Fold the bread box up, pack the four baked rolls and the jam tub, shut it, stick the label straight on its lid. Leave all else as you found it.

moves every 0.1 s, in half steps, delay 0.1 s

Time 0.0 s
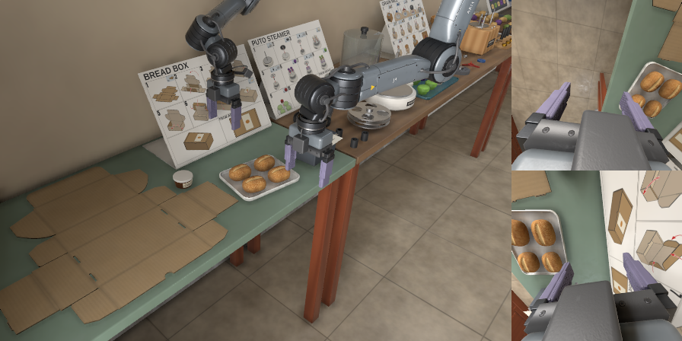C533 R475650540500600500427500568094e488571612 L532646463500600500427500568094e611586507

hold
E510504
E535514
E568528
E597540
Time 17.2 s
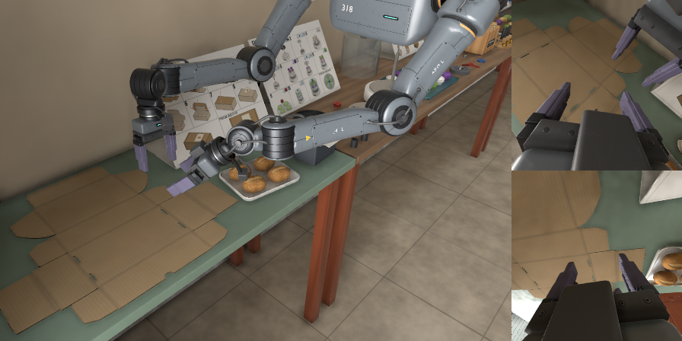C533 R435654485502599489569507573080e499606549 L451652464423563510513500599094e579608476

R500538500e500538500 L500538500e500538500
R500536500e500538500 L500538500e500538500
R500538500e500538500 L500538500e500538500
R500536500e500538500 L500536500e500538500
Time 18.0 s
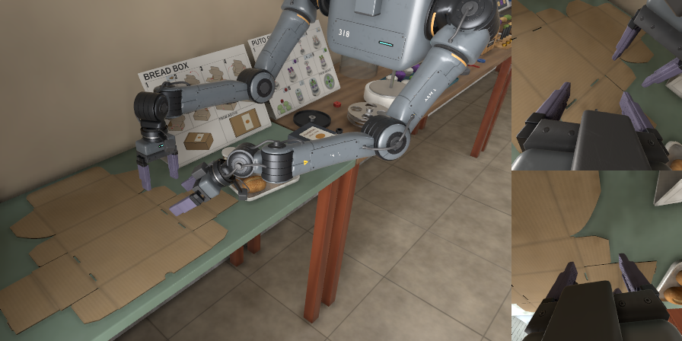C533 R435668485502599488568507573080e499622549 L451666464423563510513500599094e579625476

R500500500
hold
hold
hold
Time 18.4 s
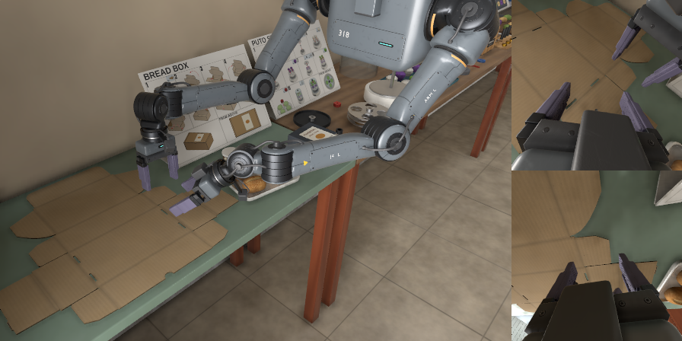C533 R435668485502599488569507573080e499623549 L451666464423563510513500599094e579625476

R499514499 L500514500
R496526499501502501500 L500528500
R497528500 L499532501
R499528499 L500530503
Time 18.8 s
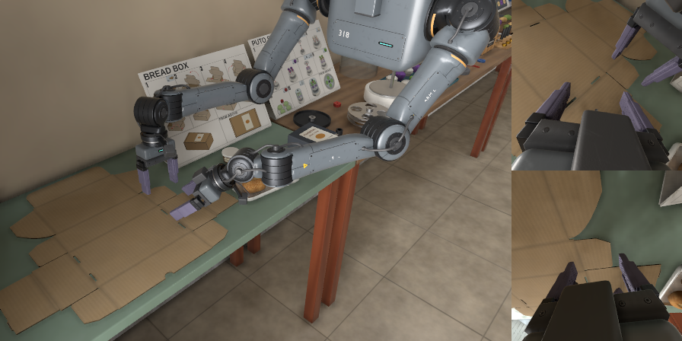C533 R435672484502599489569507572080e498623550 L451670464423563510513500599094e579625476

R497528497 L500530500
R496526499 L501530501
R494516495 L500518503
R491506492 L503516503500502497500
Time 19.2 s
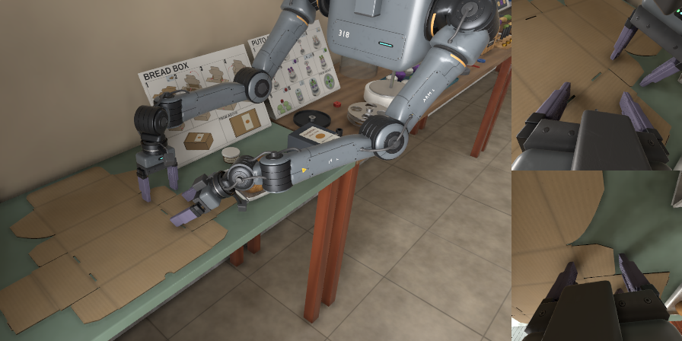C533 R434677484502599490569506572081e497623551 L451675464422562510513500599094e579625477

R488506489
R487504485
L506516500
R494502495
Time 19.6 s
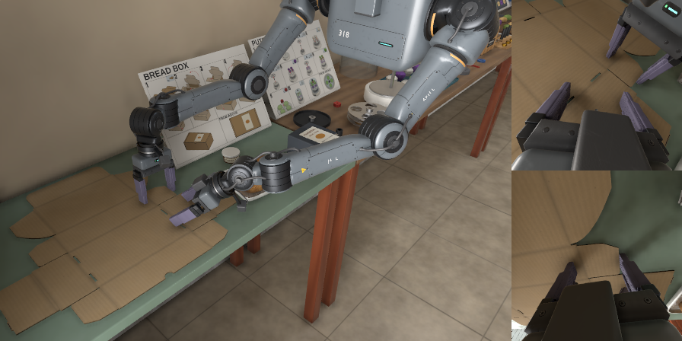C533 R432677482503600491569504572082e494620549 L450675464422561511514500599094e578625477

R494490495
R493478493
R494468492
R495468493
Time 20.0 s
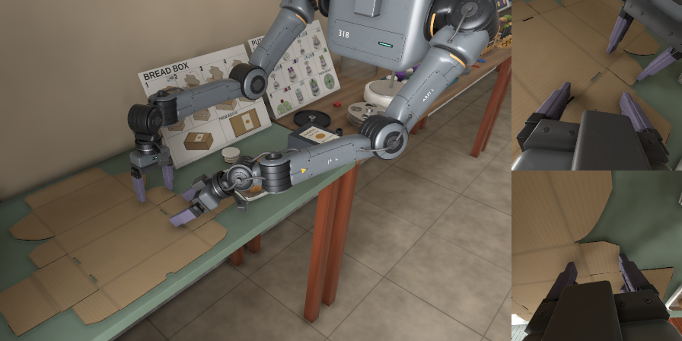C533 R431674481502599490569506572080e494619549 L450675464422561511514500599094e578625477

R494470492500500503500
R493474490502500504500
R496486496503500503500
R503498503
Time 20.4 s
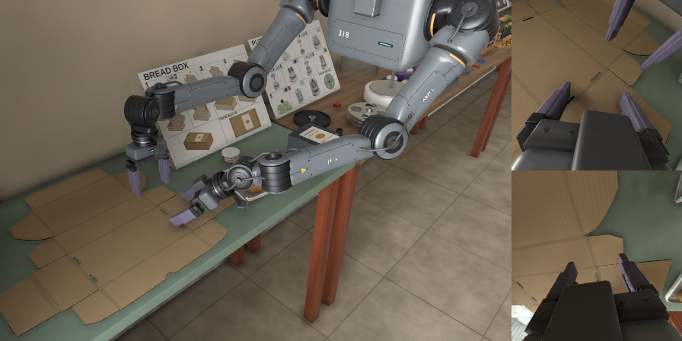C533 R429668479500600490569507572080e493617547 L450675464422562511514500599094e578625477

R521506519499500499500
R534510534497500497500
R528512529
hold
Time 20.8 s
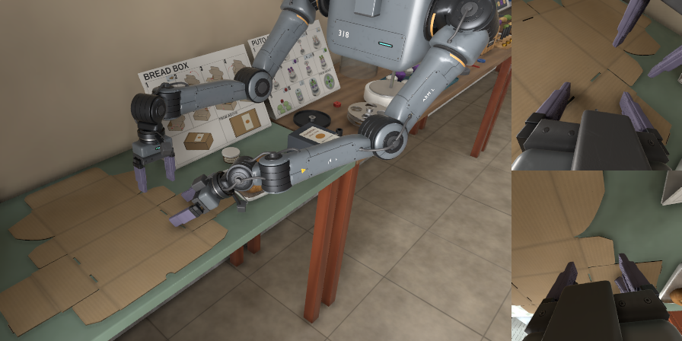C533 R434669484501599489569507572080e497622549 L450675464422562511514500599094e578625477

hold
hold
hold
hold
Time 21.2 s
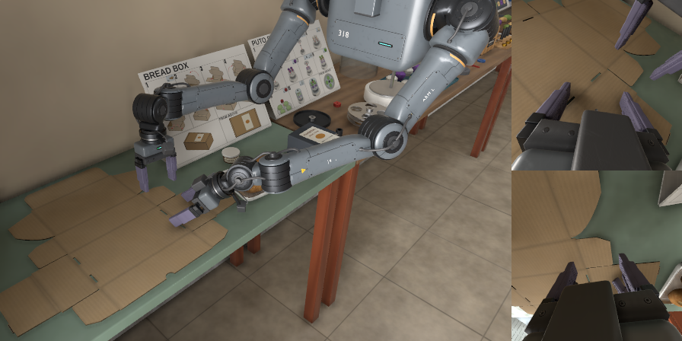C533 R434669484501599489569507572080e499623549 L450675464422562511514500599094e578625477

R503502503
R504502504
hold
hold
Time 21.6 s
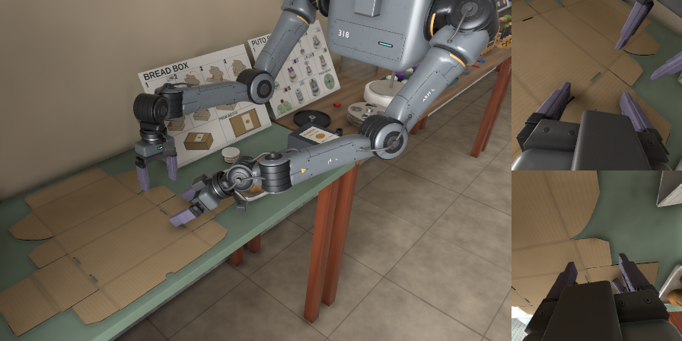C533 R434669484501599489569507572080e499623550 L450675464422562511514500599094e578625477

hold
R501500501499498499500
R503500503499496499500
R501516501
R499534499
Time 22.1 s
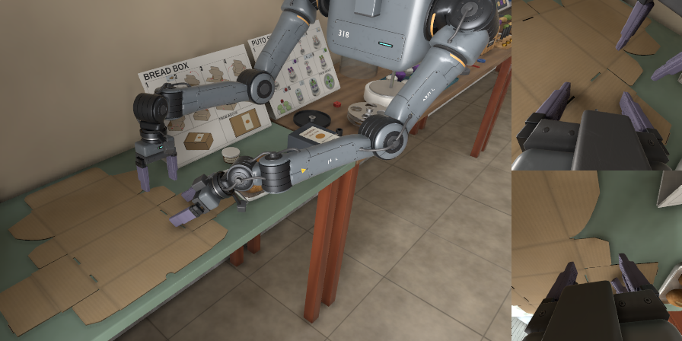C533 R434669485501599489568507573080e499623549 L450675464422562511514500599094e578625477

R497542497
R497540497e480492506
R494524495e479488502
R491508492500500500500
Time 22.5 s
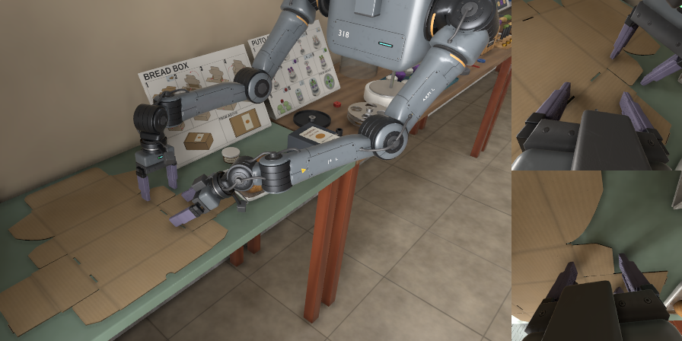C533 R434677484502599489568507573080e496623551 L450675464422562511514500599094e578625477

R487508488
R484506485
R487506488
R493502493
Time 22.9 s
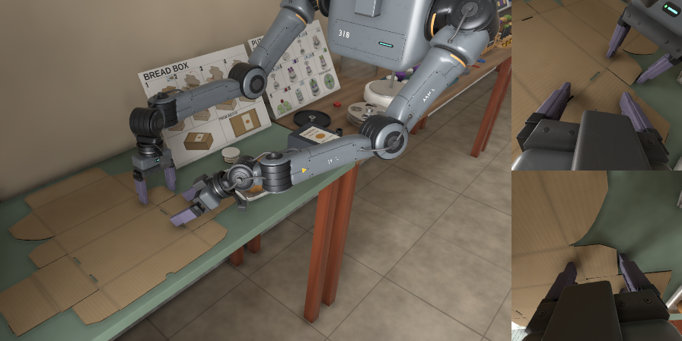C533 R432677482504600491568504573082e493618549 L451675464422561511514500599094e578625477

R495492493
R494478492
R493468490
R493468490
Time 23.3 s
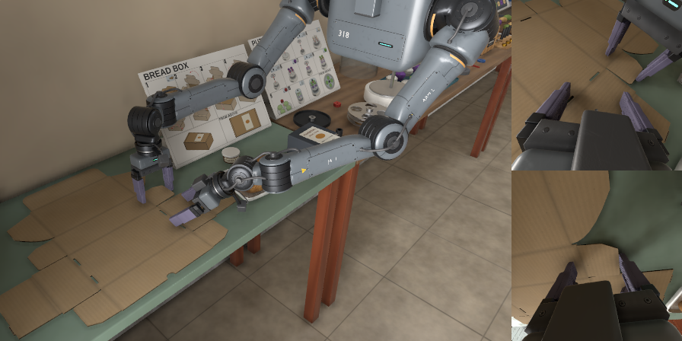C533 R431675481503599490568505573080e492618549 L450675464422561511514500599094e578625477

R493470490502500504500
R493474490
R496484496503500503500
R503496503501500501500
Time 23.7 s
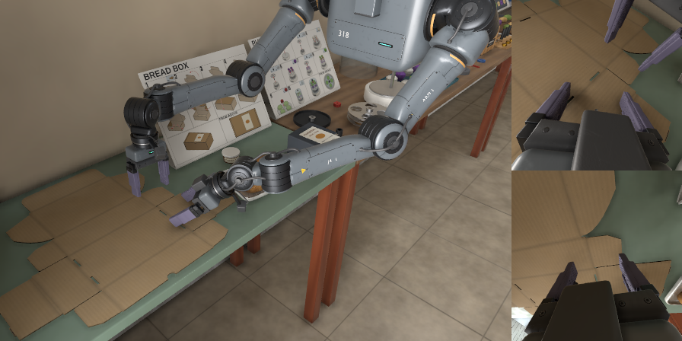C533 R429669479500600490568507573080e491616547 L450675464422562511514500599094e578625477

R521506522499500499500
R537512537496500496500
R528512529
R512506511
